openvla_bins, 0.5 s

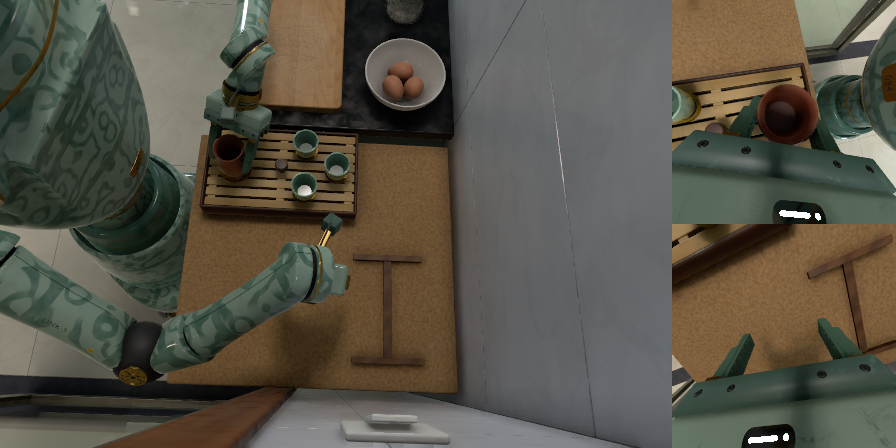R -35 94 827, 4 14 99, 98 18 -7, 90. L -205 -128 895, -28 75 60, -91 -41 9, 61. Base. Camera 914, 4 -30 -95

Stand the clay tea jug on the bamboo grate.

128 128 128 128 128 128 208 128 129 135 129 126 129 123 128 128 128
